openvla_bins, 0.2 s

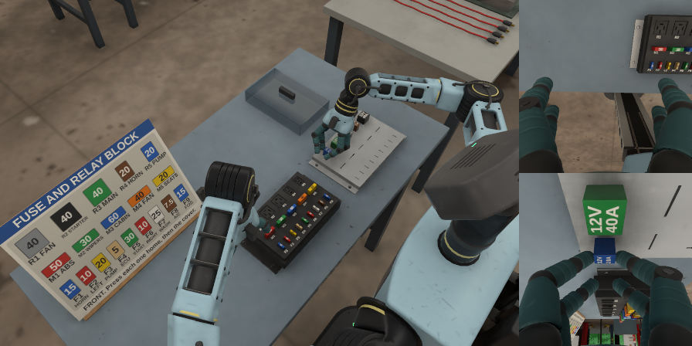R 194 -64 1227, -29 79 53, 75 54 -39, 21, tips 19 -19 130, 19 18 131, -19 16 130, -19 -16 130. L -42 146 843, 2 58 82, 66 -62 43, 112, tips 19 66 131, 19 -66 131, -19 -66 131, -19 66 131. Base. Camera 1026, -2 -58 -82

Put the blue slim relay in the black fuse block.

128 128 128 128 128 128 0 128 138 124 128 113 121 128 115 122 128 141 122 128 128 128 128 128 128 255 128 128 128 128 128 128 128 128 128 128 128 128 128 128 128
